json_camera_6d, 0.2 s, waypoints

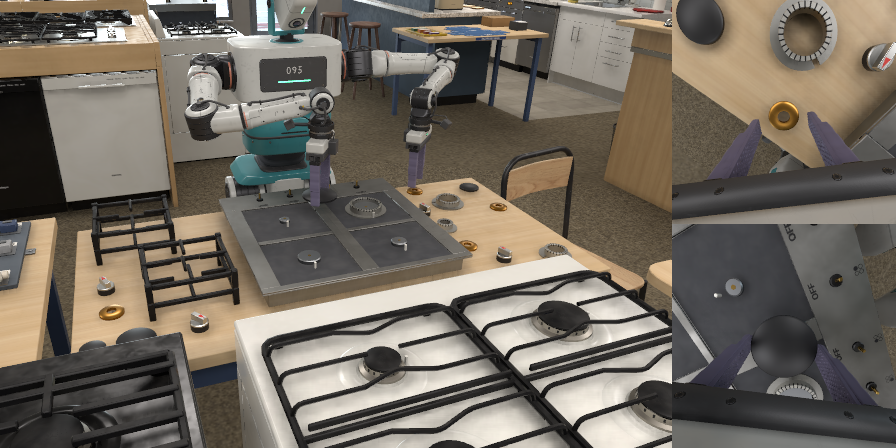R -44 -83 1579, -2 89 45, 22 -43 87, 95. L 253 -142 1827, -2 90 44, -38 40 -83, 71. Base. Camera 1529, 2 -89 -45
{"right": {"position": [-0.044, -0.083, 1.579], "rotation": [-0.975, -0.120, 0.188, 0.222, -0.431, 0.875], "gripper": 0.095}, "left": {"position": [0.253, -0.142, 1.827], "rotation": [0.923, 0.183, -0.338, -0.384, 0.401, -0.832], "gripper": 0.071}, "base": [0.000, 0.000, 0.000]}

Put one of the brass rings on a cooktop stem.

{"right": {"position": [0.059, -0.086, 1.587], "rotation": [-0.974, -0.117, 0.194, 0.226, -0.434, 0.872], "gripper": 0.085}, "left": {"position": [0.253, -0.142, 1.830], "rotation": [0.924, 0.182, -0.337, -0.382, 0.405, -0.830], "gripper": 0.071}, "base": [0.000, 0.000, 0.001]}
